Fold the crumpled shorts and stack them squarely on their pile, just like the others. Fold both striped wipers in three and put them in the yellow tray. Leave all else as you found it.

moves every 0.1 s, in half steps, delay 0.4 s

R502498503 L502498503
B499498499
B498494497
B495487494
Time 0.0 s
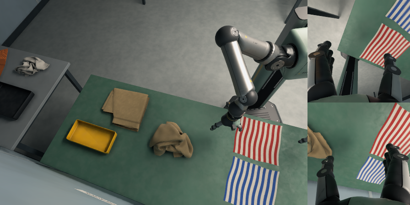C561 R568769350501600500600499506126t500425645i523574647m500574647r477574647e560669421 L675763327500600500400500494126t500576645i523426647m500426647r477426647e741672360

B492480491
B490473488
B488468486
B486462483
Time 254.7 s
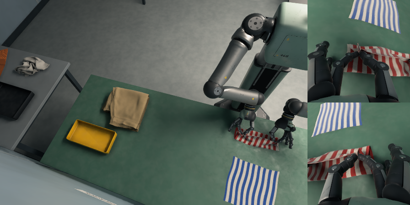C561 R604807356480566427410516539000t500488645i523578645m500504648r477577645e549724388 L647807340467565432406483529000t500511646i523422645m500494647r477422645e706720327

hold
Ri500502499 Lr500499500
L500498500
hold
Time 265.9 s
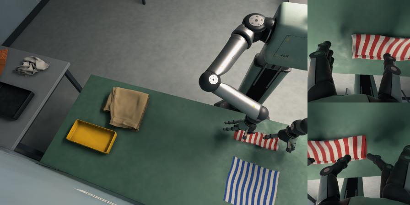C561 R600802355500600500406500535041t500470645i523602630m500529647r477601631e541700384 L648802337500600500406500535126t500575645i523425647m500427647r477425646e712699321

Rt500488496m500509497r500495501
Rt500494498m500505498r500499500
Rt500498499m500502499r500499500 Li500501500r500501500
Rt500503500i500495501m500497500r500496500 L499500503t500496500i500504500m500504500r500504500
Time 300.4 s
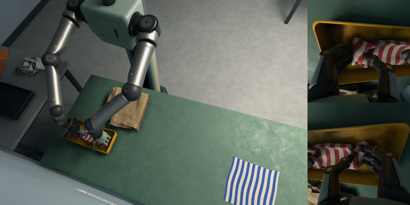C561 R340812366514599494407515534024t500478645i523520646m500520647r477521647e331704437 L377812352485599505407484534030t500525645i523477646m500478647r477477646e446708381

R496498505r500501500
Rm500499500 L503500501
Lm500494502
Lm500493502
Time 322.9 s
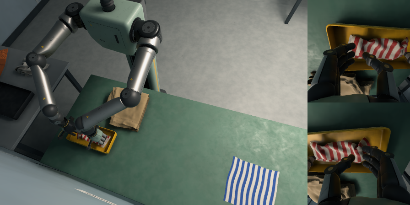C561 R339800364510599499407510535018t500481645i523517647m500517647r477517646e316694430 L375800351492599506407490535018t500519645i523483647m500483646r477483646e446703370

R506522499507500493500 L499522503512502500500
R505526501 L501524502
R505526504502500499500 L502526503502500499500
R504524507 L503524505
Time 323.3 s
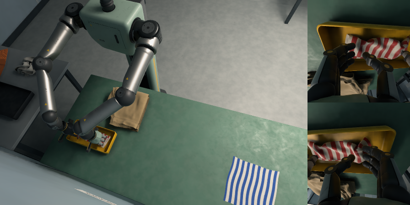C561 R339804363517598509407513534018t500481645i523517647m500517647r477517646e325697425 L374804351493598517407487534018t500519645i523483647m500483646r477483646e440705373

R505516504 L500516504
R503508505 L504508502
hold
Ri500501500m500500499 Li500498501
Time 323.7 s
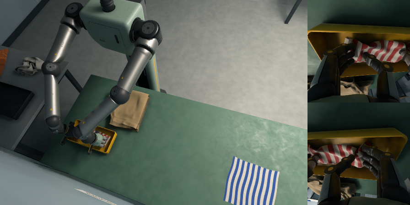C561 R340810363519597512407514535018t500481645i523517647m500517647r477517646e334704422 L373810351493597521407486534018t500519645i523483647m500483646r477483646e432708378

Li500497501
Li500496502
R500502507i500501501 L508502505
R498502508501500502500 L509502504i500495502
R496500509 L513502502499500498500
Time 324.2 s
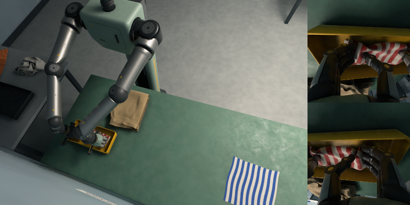C561 R340812363519598512407514535018t500481645i523516646m500517646r477517646e337706422 L373811351493598521407486534018t500519645i523485645m500483646r477483646e429709380

R495500508501500502500i500503502m500500501 L515502502i500493503
R492500510502500503500i500504502 L519502500501500497500i500492503
R492500510i500506502 L521502499500500496500i500491503
R490500511500500504500 L519502500i500489504
R488500512i500508503 L519502500500498496500i500488504
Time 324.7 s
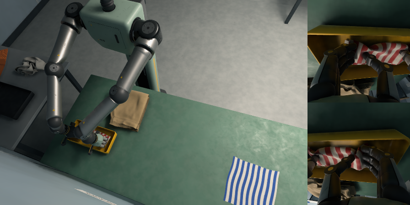C561 R340812363518598512407513535018t500481645i523515646m500517646r477517646e337706422 L374811351494598520407487535018t500519645i523487645m500483646r477483646e431709379

R488500512502500503500i500509503 L518502498500498496500i500487504
R492500510i500509503 L518502498i500487504
Ri500510503 L516502500i500487504
R495500508501502502500 L514502501501500497500i500487504
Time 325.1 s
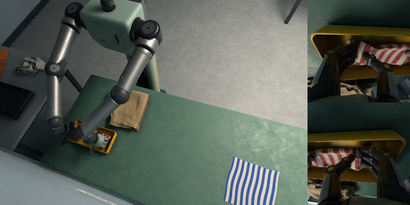C561 R338812363516598512407511534018t500481645i523513645m500517647r477517646e337706422 L376811350495598520407488535018t500519645i523488645m500483646r477483646e432709378

R496500509i500511503 L511502503i500486504
Ri500511503 L509502504
Ri500511503 Li500486504
Ri500511503 Li500485504
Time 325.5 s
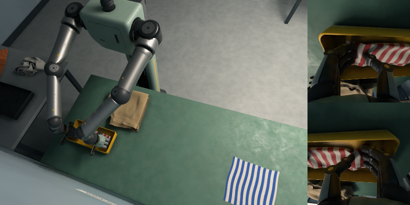C561 R336812364515598513406510534018t500481645i523514646m500517647r477517646e337706422 L378811349497598519407490535018t500519645i523486646m500483646r477483646e433709378

R498498508 L509500504
R500488507i500511503 L509490504
R500474507 L507476503499498498500i500485503
R502460508496500505500t500501500i500502500 L506460506495498499500e529470478
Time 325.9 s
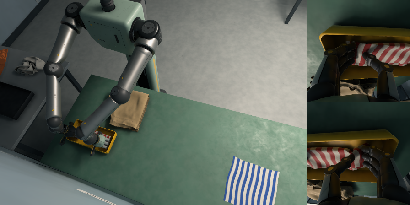C561 R336812364515598513407509534018t500481645i523516646m500517647r477517646e337705422 L378811349497598519407490535018t500519645i523485646m500483646r477483646e432709378

R503450510491500508500i500494498 L505450509488498500500t500499500i500503499
R503444512486502511500i500492498 L506444510482500502500i500511498
R504442514482502513500i500493498 L506442510478500502500i500511497e544460476
R504444514482500513500t500503499i500496499e444468534 L509446511478498502500i500508498e535456481
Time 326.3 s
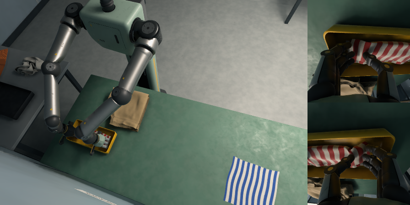C561 R336808364514598513407509535019t500480645i523526649m500517647r477517646e334703422 L379808349498598518407491535019t500519645i523472649m500483646r477483646e434707376

R502450515483500510500 L511452510480498503500t500497499e528460485
R502458515483500510500 L512460509482500502500e524472490
R502462515485500509500t500501500 L511464510482500502500t500499500
R502474515491500508500t500499500 L511474510487500501500
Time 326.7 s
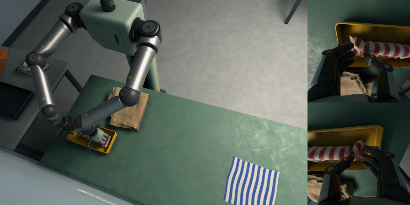C561 R337796366505600501406504535019t500480646i523518647m500517647r477517646e318692429 L380796350496600504407495535020t500520646i523480647m500483646r477483646e446698369

R500482512493502507500 L509480506491500501500t500501500
R501490506
R501496502 L501496502498500501500
hold
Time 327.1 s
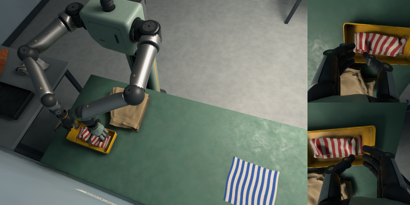C561 R336788368497599489406501534017t500482645i523517646m500517647r477517646e308687436 L382788352495599490406499535017t500518645i523483647m500483646r477483646e453691367

hold
Li500499500
Lt500508503i500488503m500492503r500489503
Lt500522505i500461504m500474505r500461504
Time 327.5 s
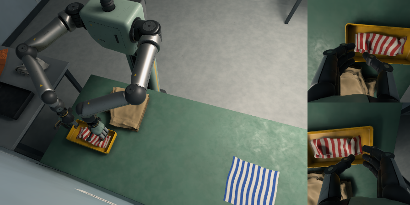C561 R336786369495599487406500535018t500481645i523517646m500517647r477517646e306685438 L382786352495599487406499535018t500519645i523483647m500483646r477483646e455690366

Lt500544504i500436495m500455503r500435495
Lt500551498i500431481m500453498r500431482
Lt500538495i500452479m500467495r500451479
Lt500522493
Lt500509496i500490492r500490492
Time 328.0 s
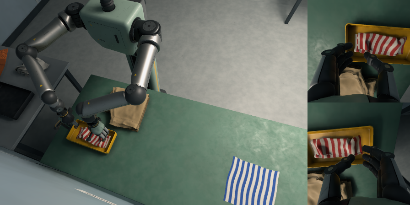C561 R336786369495599487406500535018t500481645i523517646m500517647r477517646e306685438 L382786352495599487406499535034t500526647i523469650m500474650r477470650e455690366

Li500495496
Rm500501500r500501500
Rt500492503i500511503m500508502r500512503 Lr500498498
Rt500478506i500539504m500527505r500539504
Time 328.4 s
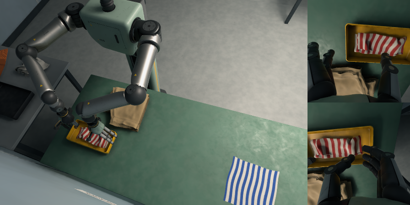C561 R336786369495599487406500535018t500481645i523517646m500517647r477517646e306685438 L382786352495599487406499535126t500572647i523402633m500428648r477401633e455690366

Rt500456503i500564495m500544502r500564495
Rt500450497i500569482m500547497r500569482
Rt500462495i500549479m500533495r500549479
Rt500479495
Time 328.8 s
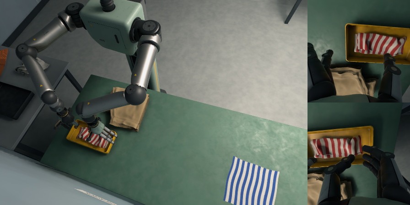C561 R336786369495599487406500535021t500480645i523519647m500518647r477519647e306685438 L382786352495599487406499535126t500576645i523397629m500427647r477399631e455690366

Rt500490497i500510492r500510492
Rt500496498
hold
B500503500
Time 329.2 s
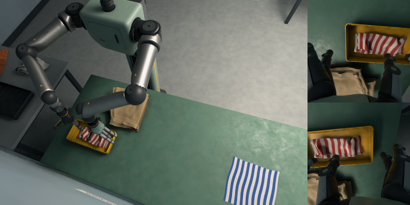C561 R336786369495599487406500535116t500434648i523592637m500568649r477593637e306685438 L382786352495599487406499535126t500576645i523397629m500427647r477399631e455690366

B499507500
Rt500499500 B499512501
B499518501
B498523501
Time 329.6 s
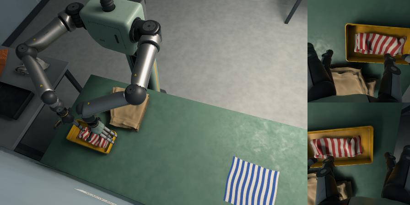C561 R336786369495599487406500535126t500426645i523602630m500573647r477603629e306685438 L382786352495599487406499535126t500576645i523397629m500427647r477399631e455690366

B498528501
B498533502
B497537502
B496541502
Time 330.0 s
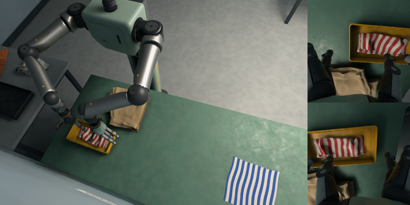C561 R341786368495599487406500535126t500424645i523602629m500573647r477603629e311685436 L387786350495599487406500535126t500576645i523397629m500427647r477399631e460690364

B496545502
L504498502 B496550503
B496554503
B496557503
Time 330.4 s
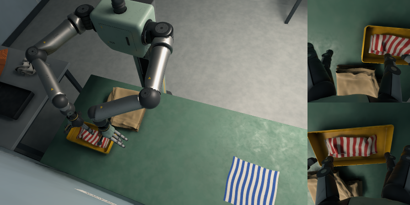C561 R354787362495599487406500535126t500424645i523602629m500573647r477603629e324685430 L401786345495599487406500534126t500576645i523397629m500427647r477399631e474690360

B496561503
B495563503
B495565503
B494568503
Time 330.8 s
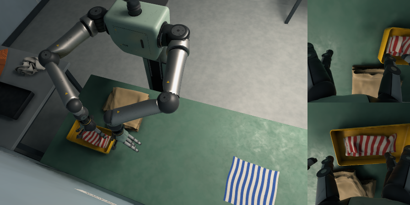C561 R375786354495599487406500534126t500424645i523602629m500573647r477603629e345685422 L422786338495599487406500534126t500576645i523397629m500427647r477399631e494690353

B494570503
B494571504
B495572504
B495573504
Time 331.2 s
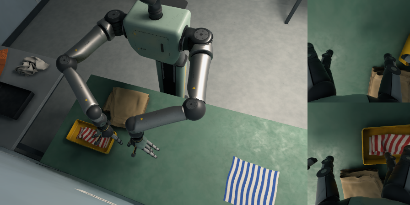C561 R402787344495599487406500533126t500424645i523602629m500573647r477603629e371685412 L449786328495599487406500533126t500576645i523397629m500427647r477399631e521690344

B494575504
B494575504
B494575503
B494574503
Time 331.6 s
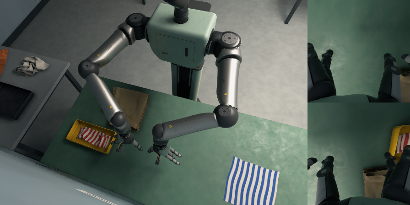C561 R433786333495599487405500532126t500424645i523602629m500573647r477603629e401685400 L480786317495599487405499532126t500576645i523397629m500427647r477399631e552690334

B494573504
B494570504
B495570503
B495567503
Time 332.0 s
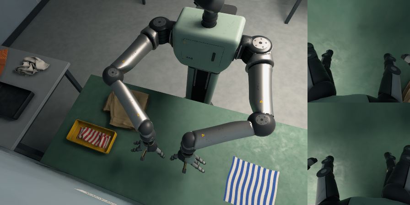C561 R466786322495599487405500531126t500424645i523602629m500573647r477603629e432685389 L513786307495599487405499531126t500576645i523397629m500427647r477399631e584690324

B495566504
B495563503
B495560503
B495557503
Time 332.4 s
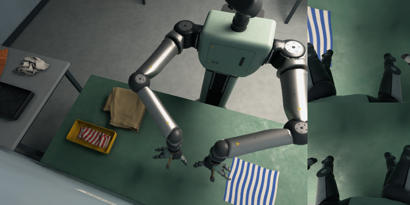C561 R497786311496599487405500530126t500424645i523602629m500573647r477603629e463685378 L544786297495599487405499530126t500576645i523397629m500427647r477399631e616690315

B496553503
B496549502
B496545502
B497541502
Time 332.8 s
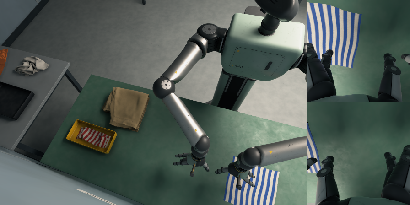C561 R525786302496599487404500529126t500424645i523602629m500573647r477603629e490685369 L572786288495599487404499529126t500576645i523397629m500427647r477399631e643690307

B498537502
B498532502
B498527501
B498522501
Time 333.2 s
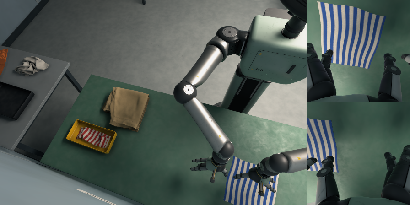C561 R547786295496599487404500528126t500424645i523602629m500573647r477603629e512685361 L594786281495599487404499528126t500576645i523397629m500427647r477399630e665690301

B498517501
B499512500
B500507500
hold
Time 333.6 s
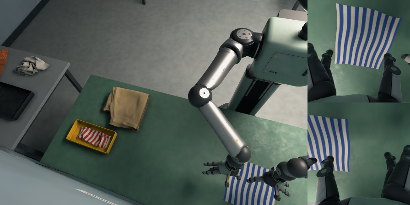C561 R561786291496599487404499528126t500424645i523602629m500573647r477603629e526685357 L609786277495599487404499528126t500576645i523397629m500427647r477399630e679690297

hold
hold
hold
hold
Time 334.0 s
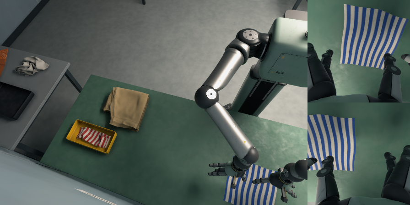C561 R567786289496599487404500528126t500424645i523602629m500573647r477603629e531685355 L614786276495599487404499527126t500576645i523397629m500427647r477399630e685690295

hold
hold
hold
R504500507498500501500t500501500m500499500 L503500505498500501500t500499500m500501500r500499499
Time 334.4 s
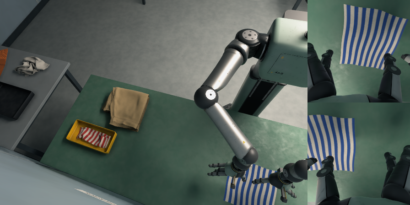C561 R566786289496599487404500528126t500424645i523602629m500573647r477603629e531685355 L614786276496599487404499527126t500576645i523397629m500427647r477399630e685690295

R509502511t500504500m500496500 L508502509497502502500t500495500m500504500
R513504513496500500500t500508500m500493500 L514506512t500492500m500507500
R517506516494500501500t500510500m500491500 L517506513496502500500t500490500m500509500r500498498
R518508517494498501500t500511499m500490499 L517508516494504501500t500489499m500510499
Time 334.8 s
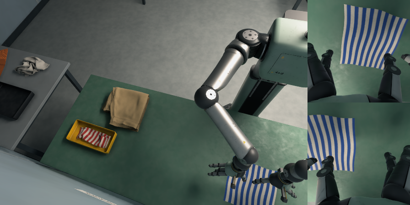C561 R567786289496599487404500528126t500424645i523602629m500573647r477603629e531685355 L614786276496599487404499527126t500576645i523397629m500427647r477399630e685690295

R518510517494498501500t500509499m500490499 L515510517494504501500t500491499m500510499
R519510519494500501500t500507499m500490499 L517512516495504503500t500493500m500510500
R519510519494500501500t500506500m500490500 L517512516495504503500t500494500m500510500
R518510517494498501500t500506500m500490500 L518510515494504501500t500494500m500511500
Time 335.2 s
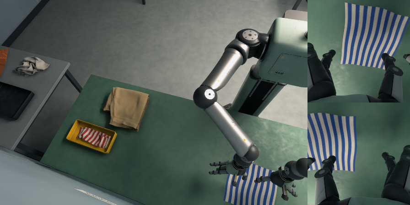C561 R569788291495599484404500528116t500432645i523602629m500566647r477603629e530686356 L616788277495599484404499529117t500568645i523397629m500434647r477399631e688690295

R518510517494498501500t500507500m500489500 L517510516492504502500t500493500m500511500
R516512518494500501500t500508500m500488500 L515510517493504504500t500492500m500511500
R517512520494500501500t500509500m500488500 L517512516495504503500t500492500m500511500
R519512519494498501500t500509500m500488500 L515512517494504501500t500491500m500512500
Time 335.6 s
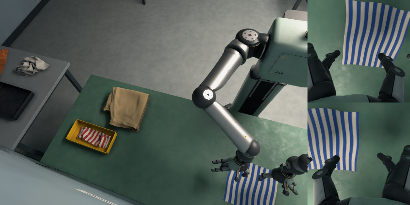C561 R573790295494598479404500527094t500441645i523602629m500553646r477603629e529688357 L620790280492598480405499532095t500559645i523397629m500447647r477400631e693692295

R518512517494498501500t500509500m500488500 L517512516494504501500t500491500m500512500
R515512517494500501500t500509500m500488500 L517512516494504501500t500491500m500512500
R516512518494500501500t500508500m500494500 L515514517495504503500t500491500m500507500
R516514518494498501500t500509500m500495500 L514514515493504504500t500491500m500505500
